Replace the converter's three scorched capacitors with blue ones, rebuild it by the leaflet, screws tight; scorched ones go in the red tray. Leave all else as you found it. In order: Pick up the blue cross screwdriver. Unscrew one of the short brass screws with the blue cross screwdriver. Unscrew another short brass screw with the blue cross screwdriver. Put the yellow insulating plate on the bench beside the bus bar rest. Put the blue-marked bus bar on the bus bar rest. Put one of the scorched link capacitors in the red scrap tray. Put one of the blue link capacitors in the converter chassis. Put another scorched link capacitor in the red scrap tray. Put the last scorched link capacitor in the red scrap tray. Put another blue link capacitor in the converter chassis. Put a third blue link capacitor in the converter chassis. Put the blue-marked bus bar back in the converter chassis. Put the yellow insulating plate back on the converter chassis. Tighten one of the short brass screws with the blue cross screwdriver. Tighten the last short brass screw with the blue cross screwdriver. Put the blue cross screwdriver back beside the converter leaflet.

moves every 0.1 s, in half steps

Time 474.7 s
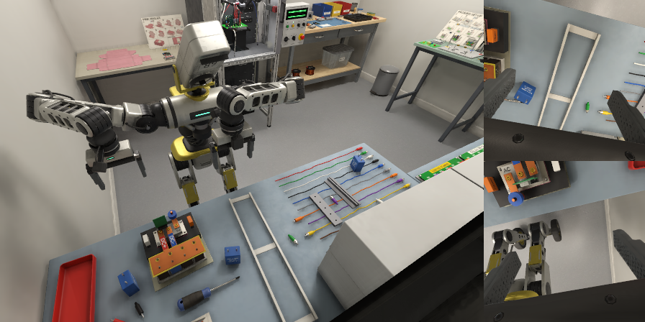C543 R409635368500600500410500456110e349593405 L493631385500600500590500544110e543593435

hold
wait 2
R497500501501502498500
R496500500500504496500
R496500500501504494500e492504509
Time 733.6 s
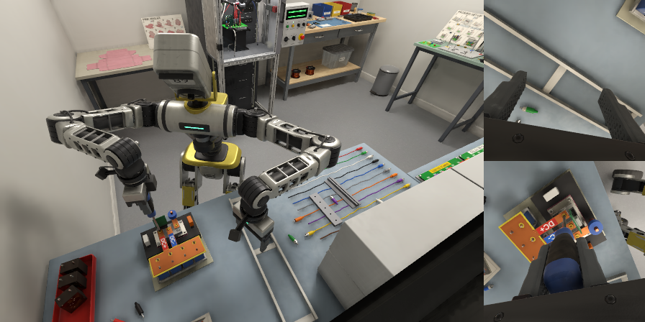C543 R430645350500600500493500600029e371600389 L507662334500600500431500573086e562615380

R502504501500616500500e501478510
R502504501500618500500
R502504501500616500500
R500504500500616500500
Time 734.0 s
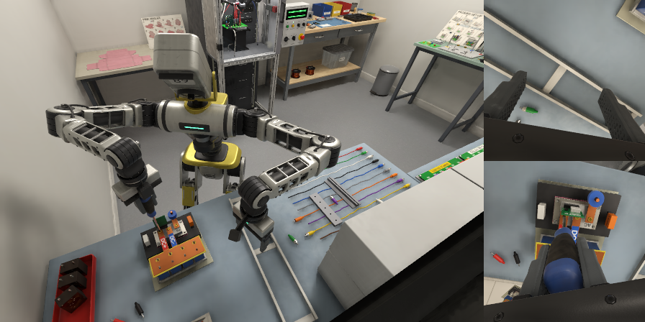C543 R430645350500600500572500569029e371596391 L507662334500600500431500573086e562615380

R501504498500618500500
R501504498500618500500e507474511
R501504498500618500500
R500504500500618500500
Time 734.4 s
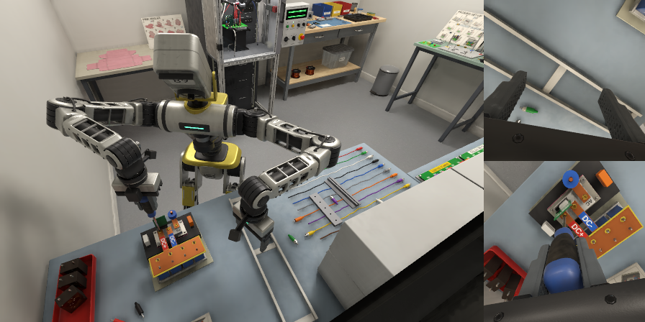C543 R430645350500600500599500487029e373591393 L507662334500600500431500573086e562615380

R500504500500618500500
R501504498499618502500
R501504498499616502500e515470514
R500504500500616500500
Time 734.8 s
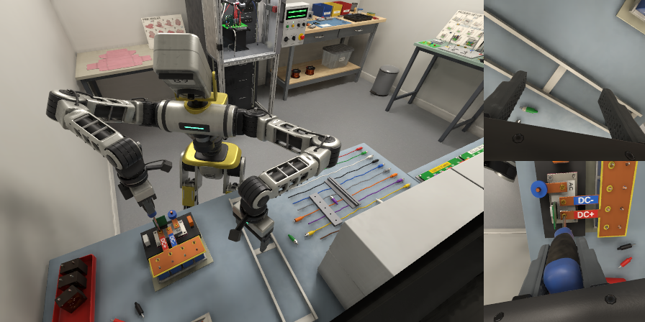C543 R431645350500600500553500415029e375585395 L507662334500600500431500573086e562615380

R500504500500618500500
R500504500500610500500
R500504500500568500500
R500504500500524500500
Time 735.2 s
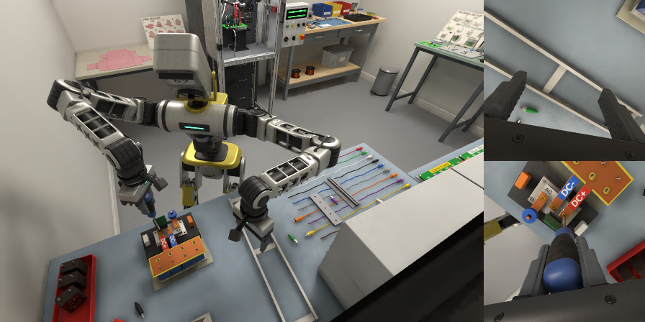C543 R430645350500600500485500401029e377581398 L507662334500600500431500573086e562615380

hold
hold
R500498500500484500500
R500494500500464500500
